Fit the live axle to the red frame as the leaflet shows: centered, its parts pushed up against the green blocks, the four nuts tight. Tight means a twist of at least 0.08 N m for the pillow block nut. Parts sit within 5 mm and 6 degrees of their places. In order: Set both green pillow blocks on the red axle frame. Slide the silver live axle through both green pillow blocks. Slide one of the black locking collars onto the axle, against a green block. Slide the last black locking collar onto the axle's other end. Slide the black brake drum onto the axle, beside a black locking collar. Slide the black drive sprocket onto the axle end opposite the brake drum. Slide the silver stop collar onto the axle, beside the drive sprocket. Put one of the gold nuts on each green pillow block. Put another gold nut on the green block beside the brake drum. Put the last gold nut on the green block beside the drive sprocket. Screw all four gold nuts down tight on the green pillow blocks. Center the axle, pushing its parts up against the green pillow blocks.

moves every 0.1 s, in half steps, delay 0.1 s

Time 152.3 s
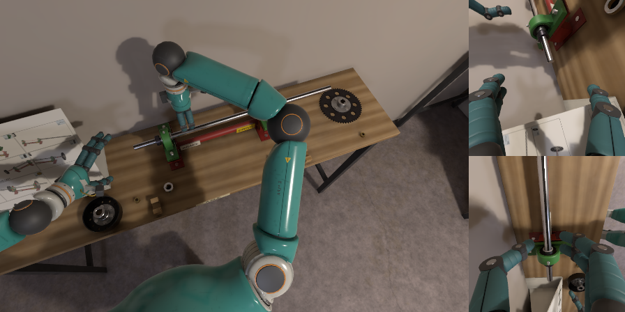C565 R462662357500600500535500406039t500471645i512528646m488528646e529618324 L408667324523556580484583446126t500575646i512426647m488426647e342615228

L481516456475484526500e510486506
L482514457476486528500e512488514
L483516459476488528500e511492521
L482516462475490529500e510492528
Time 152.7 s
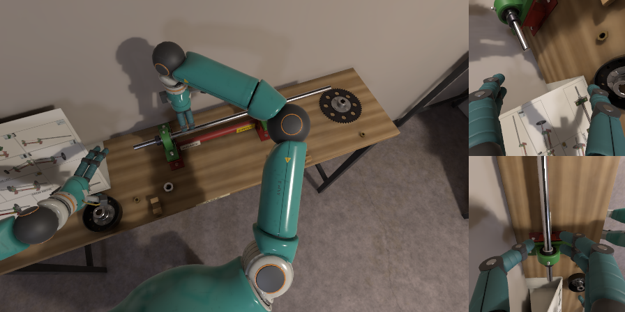C565 R462662357500600500535500406039t500471645i512528646m488528646e529618324 L403671314502571570476568431126t500575646i512426647m488426647e343613229

L481516463474492527500e512496532
L481516465473494526500e511500535
L482516466471494526500e512504541
L483514468471494526500e515506546
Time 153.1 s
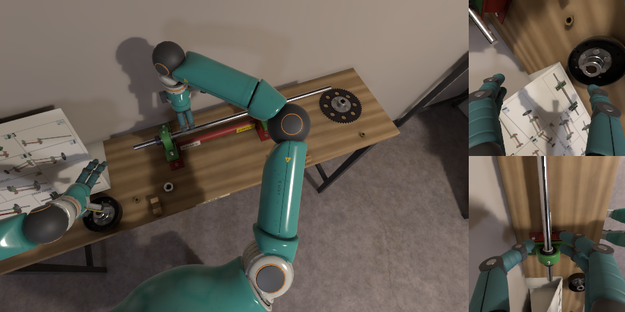C565 R462662357500600500535500406039t500471645i512528646m488528646e529618324 L399674305483582554468547418126t500575646i512426647m488426647e345612235

L484514470470494525500e513510547
L484514470469494523500e514512549
L485514472469494523500e517512550
L486514473471496522500
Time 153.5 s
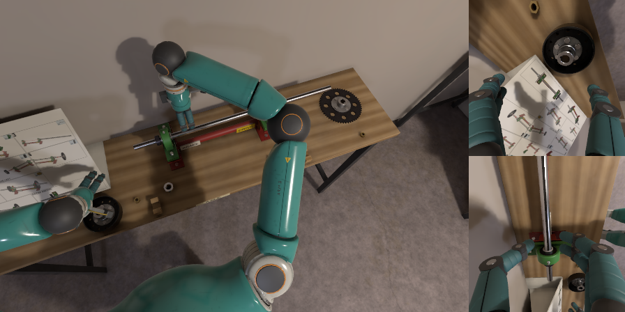C565 R462662357500600500535500406039t500471645i512528646m488528646e529618324 L395677298466588534466522409126t500575646i512426647m488426647e348614245

L489512479474496520500
L492508484479498516500
L494506492487498509500
L496502497
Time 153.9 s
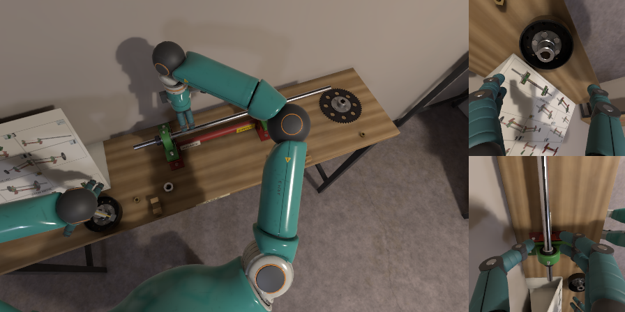C565 R462662357500600500535500406039t500471645i512528646m488528646e529618324 L393679294454587518466501406126t500575646i512426647m488426647e352614253

L499500498
hold
hold
hold
L501496502500490500500
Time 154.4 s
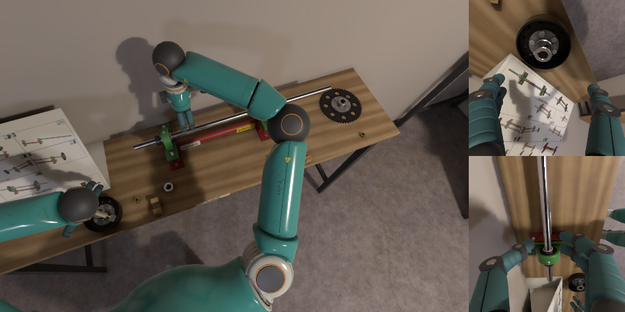C565 R462662357500600500535500406039t500471645i512528646m488528646e529618324 L392680293453587516466500406126t500575646i512426647m488426647e353614253

L501494502500482500500
L501492502500478500500
L499492503500478500500
L499496503500486500500
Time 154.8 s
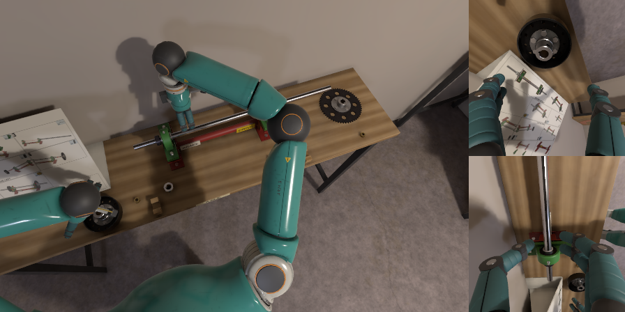C565 R462662357500600500535500406039t500471645i512528646m488528646e529618324 L392678293452587511477500403126t500575646i512426647m488426647e354614255

hold
hold
hold
hold
L506526499
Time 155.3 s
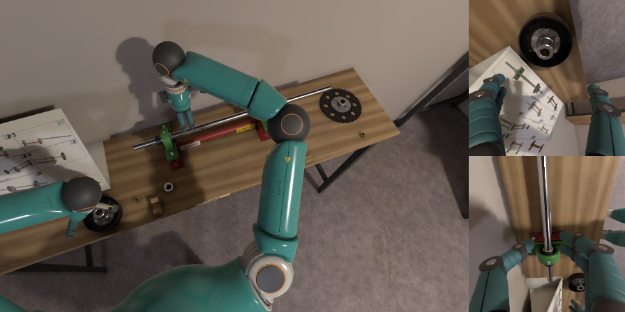C565 R462662357500600500535500406039t500471645i512528646m488528646e529618324 L392678294451587508483500401126t500575646i512426647m488426647e355613256

L512554501e511514526
L514574502e515522537
L517580502e515528542
L512574501
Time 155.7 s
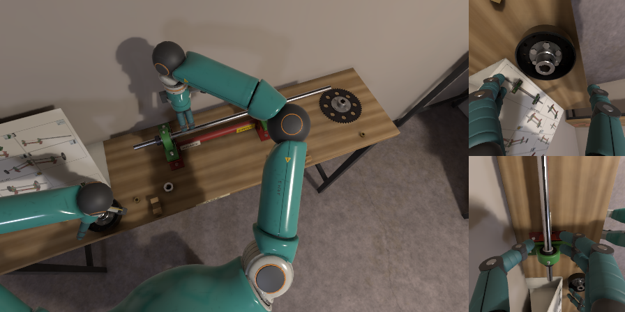C565 R462662357500600500535500406039t500471645i512528646m488528646e529618324 L395690294451587508483500401126t500575646i512426647m488426647e357616261

L504560500
L500542500
L500530500
L502516499
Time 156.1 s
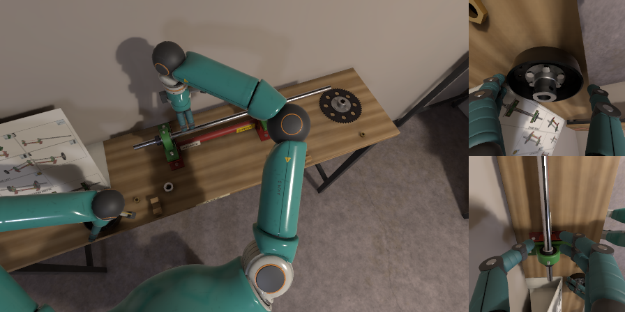C565 R462662357500600500535500406039t500471645i512528646m488528646e529618324 L396702294451587508483500401126t500575646i512426647m488426647e359622267

hold
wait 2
Lt500495500i500505500m500505500
hold
Lm500505500
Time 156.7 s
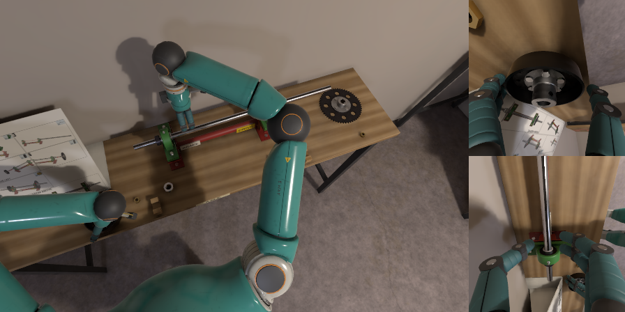C565 R462662357500600500535500406039t500471645i512528646m488528646e529618324 L396703294451587509483500402126t500572646i512429647m488429647e359624268

Lt500496500i500504500m500504500
Li500504500m500504500
Lt500497500i500504500m500504500
Lt500497500i500499500m500499500
Lt500497500
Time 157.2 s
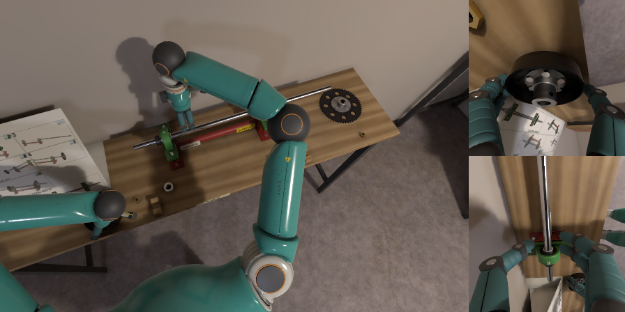C565 R462662357500600500535500406039t500471645i512528646m488528646e529618324 L396703294451587509483500402115t500565646i512433647m488433647e359624268

Lt500497500
Lt500497500
hold
Lt500498500
Li500499500
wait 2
Li500503501m500503501
Lt500488502i500512503m500512503
Lt500474502i500523504m500523504
Lt500464499i500529503m500530503
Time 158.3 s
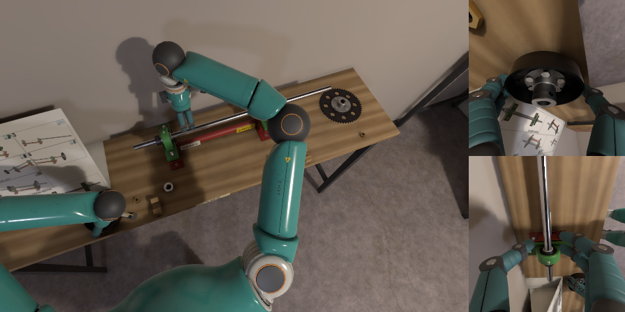C565 R462662357500600500535500406039t500471645i512528646m488528646e529618324 L396703294451587509483500402109t500560646i512435648m488435647e359624268

hold
Lt500465498
hold
Li500528502
Lm500529502
hold
R490494498t500491500i500508500m500508500 L500488500
R474484493 L500464500
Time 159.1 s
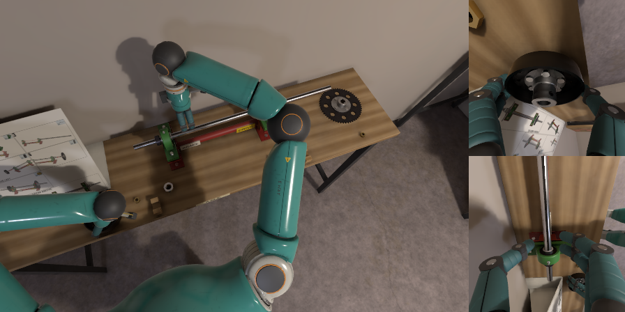C565 R462662357500600500535500406039t500471645i512528646m488528646e529618324 L396703294451587508483500402106t500559647i512436648m488436648e359623268

R462476488 L500448504504500498500
R462476488 L502446508505500493500e488472468
R473482492 L503452514510502484500e476480458
L504460521514506475500e462494448
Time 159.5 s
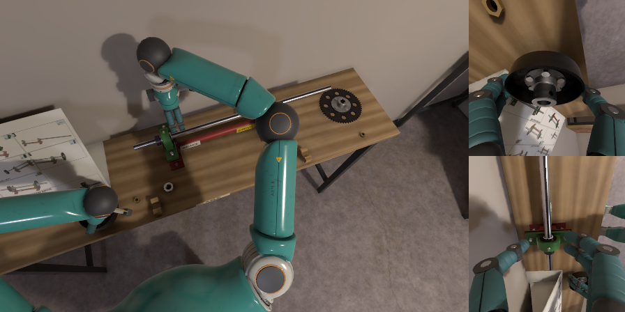C565 R455658354500600500535500406055t500463645i512535646m488535646e522616324 L396693295455589511483503402106t500559647i512436648m488436648e357620263

R497498499 L508466525517506468500e456504446
L514470527517506468500e462508452
L517474525517506468500e466510457
L518478522517506468500e466514457
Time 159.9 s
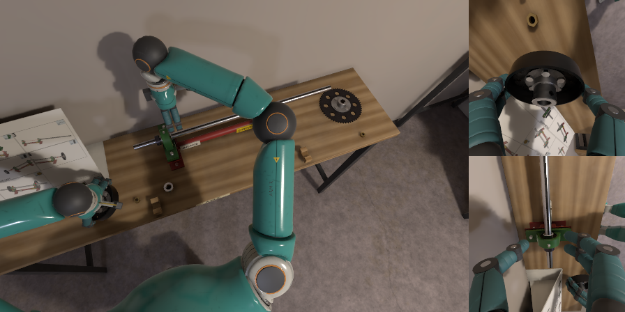C565 R454657354500600500535500406055t500463645i512535646m488535646e521616324 L399687301479595525481521404106t500559646i512436648m488436648e347620251

L521480523519506467500e467516459
L524482524519508467500e471518461
L525484526520508465500i500527502m500527502e473522462
L521486527518506466500e475524466
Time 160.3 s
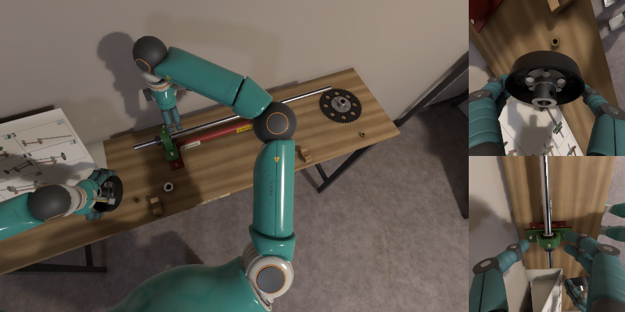C565 R454657354500600500535500406055t500463645i512535646m488535646e521616324 L404684306501593536483536408106t500560646i512436648m488436648e342623245

L514486531519506467500e475526466
L509488534521506467500e477528465
L503490532521506467500e478528462
L501490531519506467500
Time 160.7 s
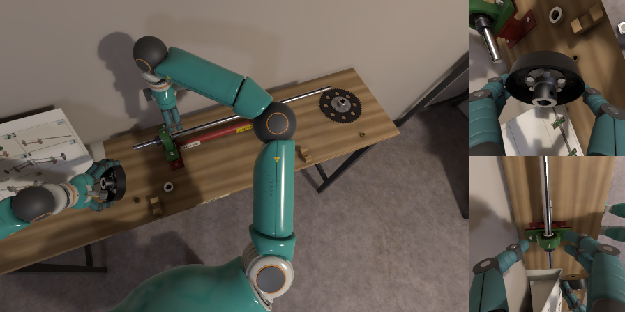C565 R454657354500600500535500406055t500463645i512535646m488535646e521616324 L407682313525584549490552415106t500560646i512437648m488437648e337629237

L497492533519506467500
L496494536521506467500
L493496538521506467500
L491494539521506467500
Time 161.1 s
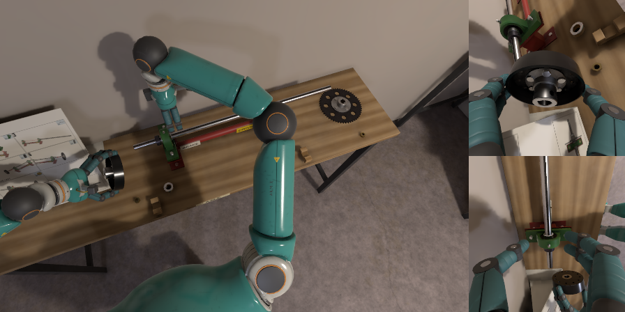C565 R454657354500600500535500406055t500463645i512535646m488535646e521616324 L407681321545568558500565424106t500560646i512437648m488437648e333635231

L490494537521506467500
L492496536521506467500
L494500532519504472500e488554502
L499500523516502478500e489568506
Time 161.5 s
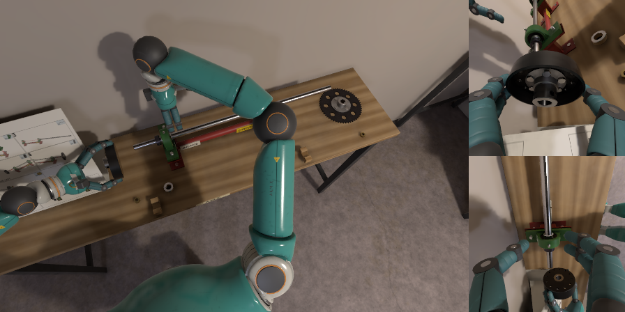C565 R454657354500600500535500406055t500463645i512535646m488535646e521616324 L406680329562546563514574434106t500560646i512437648m488437648e330642229

Re500502500 L504500516511504483500e490584507
L503498514510504486500e495596507
L508496520509500491500e502576517
L517502525
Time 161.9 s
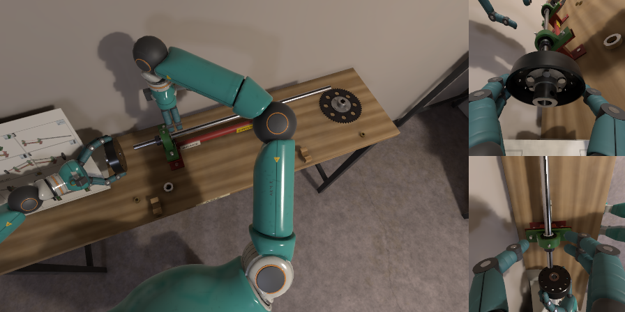C565 R454657354500600500535500406055t500463645i512535646m488535646e521616324 L406681333568533565521576439106t500561646i512437648m488437648e329660230

L518498518
hold
hold
hold
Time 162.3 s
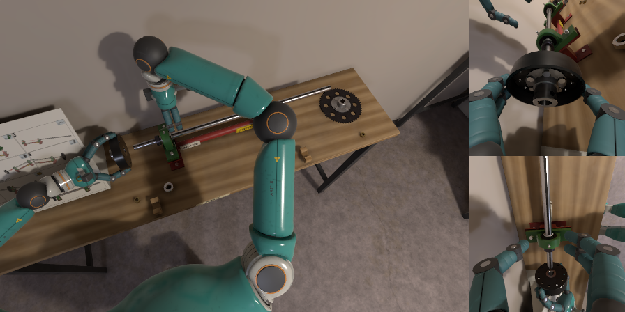C565 R454657354500600500535500406055t500463645i512535646m488535646e521615324 L409682336568532566522577440106t500561646i512437648m488437648e330665234

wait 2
Lt500463498i500525502m500525502
R502500499t500503500i500497500m500497500 L502498499
R513508502t500511500i500489500m500489500 L506498503501502497500
R526518507t500512500i500488500m500488500 L515498508502502495500
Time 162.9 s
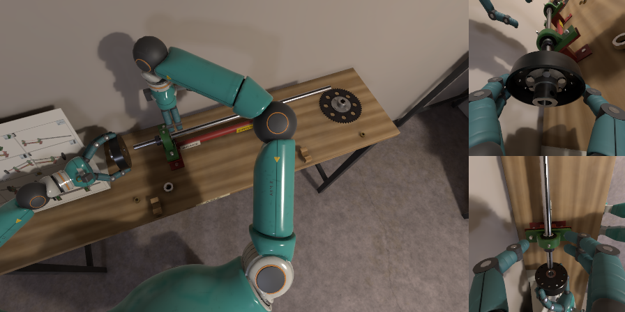C565 R454657354500600500535500406053t500464645i512534646m488534646e521615324 L409682336568532566522577440106t500561646i512437648m488437648e330665234

R537534510t500511500i500489500m500489500 L519498510502502495500
R540548511t500506499i500495499m500495499 L519498510503504496500
R529558508t500501500i500499500m500498500e531518504 L515498508e508524516
R513560502t500506499i500496499m500495499 L512498505501502497500e506524512
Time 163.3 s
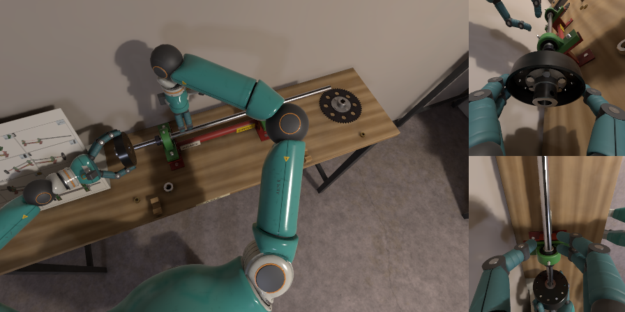C565 R462666357500600500535500406030t500476645i512523646m488523646e528619325 L413682339571529565523577440106t500561646i512437648m488437648e331668238

R502552499t500516495i500488497m500488497 L508498503e505512509
R500544500t500501500i500499500m500499500 L506496503
R502538499t500496502i500502501m500503501 L508498503
R500530500t500497503i500502502m500501502 L508496503
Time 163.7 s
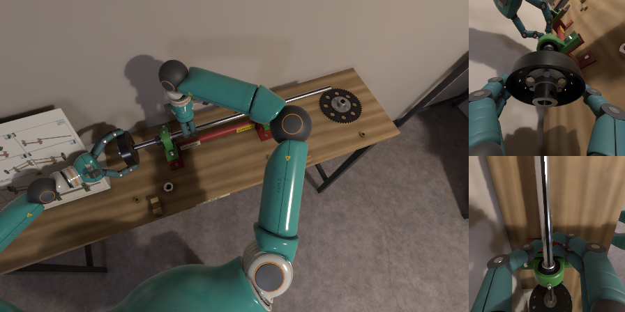C565 R462677357500600500535500406016t500484643i512517645m488517645e531622326 L415682340571529564523577440106t500561646i512437648m488437648e332671240

R499518498i500498501m500498501 L507496501
L509496500
Ri500499500m500499500 L510496502
Rt500509497i500494498m500493498 L513498502
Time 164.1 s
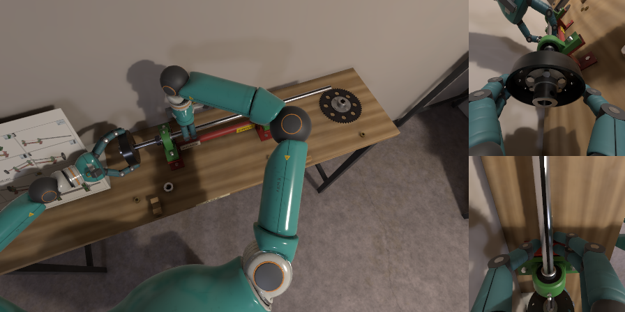C565 R462680357500600500535500406018t500482645i512518646m488517646e531624327 L416682340571529564523577440106t500560646i512437648m488437648e332670241

Rt500515494i500489496m500488496 L519498506
Rt500516493i500489496 L526498507
Rt500514494m500489496 L531496508
Rt500512495i500492497m500490496 L534496509
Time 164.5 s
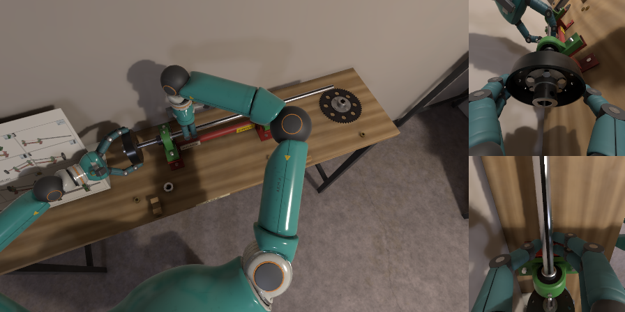C565 R463680357500600500535500406014t500485644i512515645m488516646e532624326 L419682341571529564523577440106t500561646i512437648m488437648e333670244

Rt500511496i500492498 L537496510
Rm500491497 L537496510
Rt500510496i500493498 L538496512
L535496511
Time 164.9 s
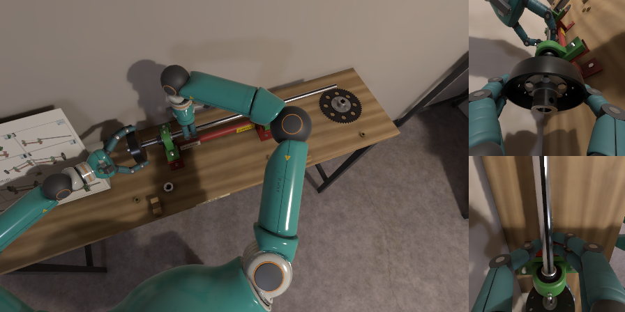C565 R463680357500600500535500406014t500485644i512515646m488515646e532624326 L423682343571529564523577440106t500561646i512438648m488437648e334669247

Rt500509497m500492498 L527496508
Ri500494498
Rt500508497
Ri500495498m500493497
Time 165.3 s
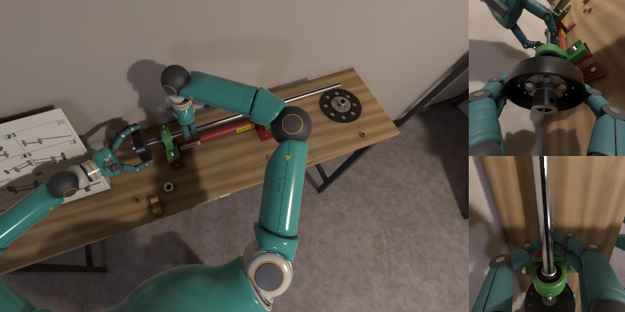C565 R463680357500600500535500406014t500484645i512515646m488516646e532624326 L427682344571529564523577440106t500561646i512438648m488437648e336670250

Rt500507498m500494498
Rt500506498i500496499
hold
L504496500
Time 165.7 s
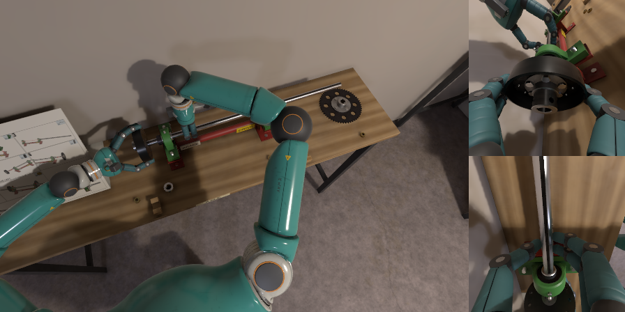C565 R463680357500600500535500406014t500484645i512516646m488516646e532624326 L427682344571528564523577440106t500560646i512438648m488437648e336670251

Rt500505498i500497499m500496498
Rt500502499i500499499m500498499
Rt500499500i500501500m500501500
Rt500498500i500502500m500502500
Rt500497500i500503500m500503500
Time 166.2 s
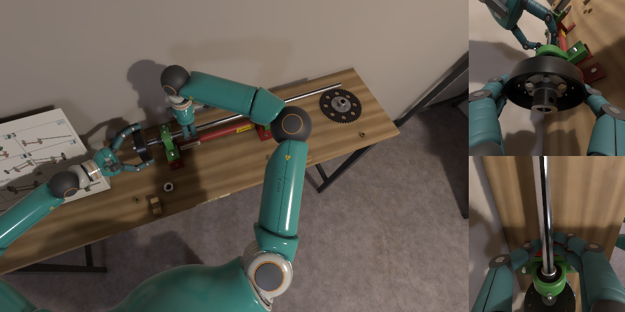C565 R462680357500600500535500406017t500483645i512517646m488517646e532624326 L427682344571528564523577440106t500561646i512438648m488437648e336670251

Rt500497500i500503500m500503500
Ri500502500
Rt500498500m500502500
R503498501t500496500i500504500m500504500
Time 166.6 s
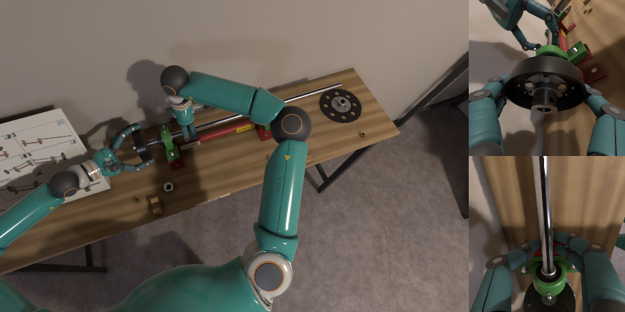C565 R462680357500600500535500406023t500480645i512519646m488520646e532624327 L427681344571528564523577440106t500560646i512438648m488437648e336670251

R503482501t500488500i500512500m500512500
R500460500t500484500i500516500m500515500
R497438499
R494426497t500493500i500508500
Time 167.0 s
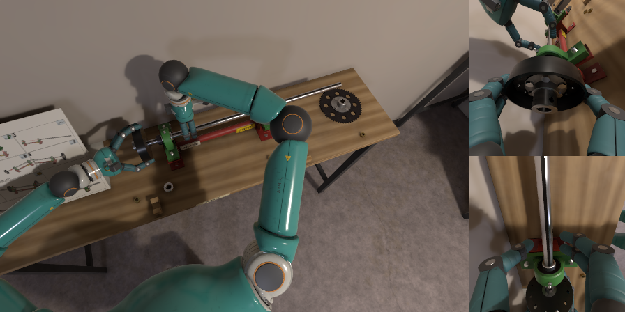C565 R462674357500600500535500406046t500468645i512531646m488531647e531622326 L427681344571528564523577440106t500560646i512438648m488437648e336670251

R482426491m500503500
R468436487 Lt500462499i500523502m500525502
R463454485
R467472488
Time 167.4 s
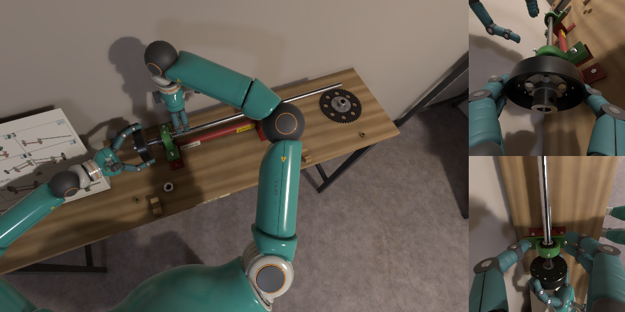C565 R456658354500600500535500406055t500463645i512536646m488535646e524616324 L427682344571528564523577440106t500561646i512438648m488437648e336670251

R483488493
hold
hold
R500500500
hold
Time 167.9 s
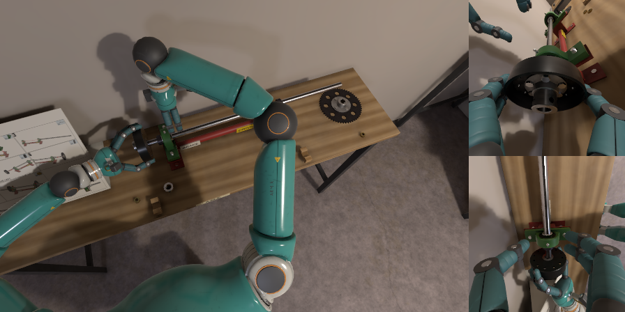C565 R454657354500600500535500406055t500463645i512536646m488535646e521616323 L428682344571528564523577440106t500560646i512438648m488437648e336670251

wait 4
R502500499
hold
hold
hold
L499498498
L497500495
L497502495
L500502496
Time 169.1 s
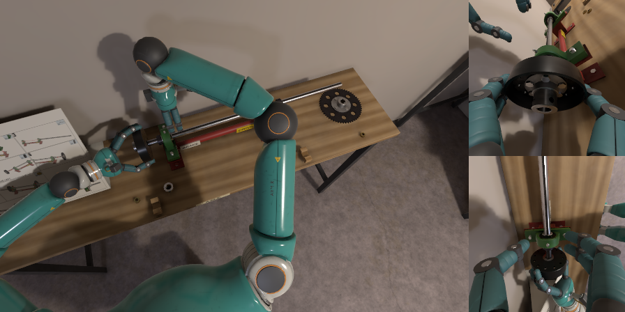C565 R454657354500600500535500406055t500463645i512536646m488535646e521616324 L427682344571528564523577440106t500560646i512438648m488437648e336670251

hold
L504498500
L505498502
L508498503
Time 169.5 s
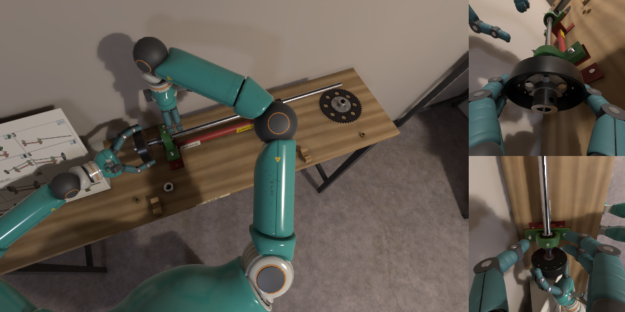C565 R454657354500600500535500406055t500463645i512536646m488535646e521616324 L428682344571528564523577440106t500560646i512438648m488437648e336670251

L508498503
L508498503
L505498502
hold
